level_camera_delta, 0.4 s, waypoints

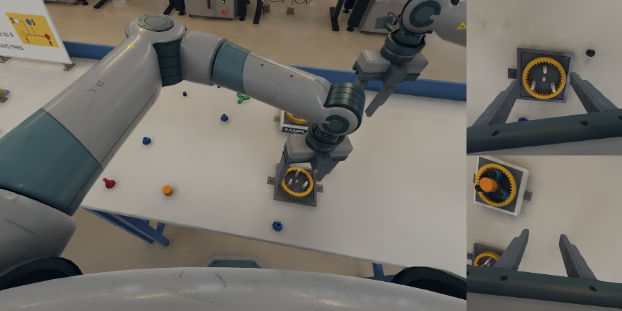R 348 431 423, 0 100 0, 100 0 -2, 60. L 181 520 260, 0 100 0, 100 0 6, 99. Base. Camera 568, 0 84 54, 100 0 0

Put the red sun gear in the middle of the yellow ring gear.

R500500500500500500500 L445460502500497500500
